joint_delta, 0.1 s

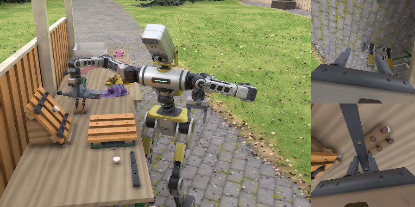R joints 83 123 -73 112 97 -99 76, 183 -553 139, 0 -1 -100, -100 -7 0, 27. L joints 85 74 -66 134 103 -105 62, 300 270 147, 0 0 -100, 2 -100 0, 72. Torso joints 373. Base. Camera 1737 577 818, -87 -33 -37, -35 94 1

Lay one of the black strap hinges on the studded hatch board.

R482483557585546481451473 L503500503498504497500500 T498 B500500500
